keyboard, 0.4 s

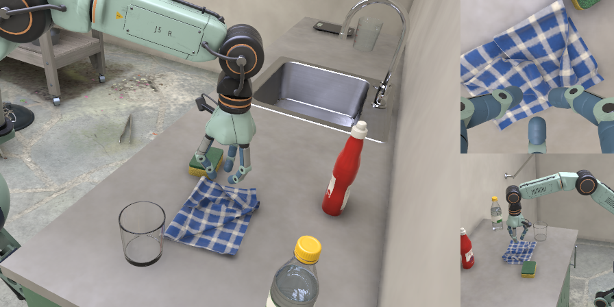R 38 453 594, -1 100 0, 97 1 23, 28, tips 0 -24 147, 18 10 146, -18 10 146. Camera 1469, 6 56 82, 99 -11 0

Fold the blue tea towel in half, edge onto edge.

> a15 f14 s1 e30 z10
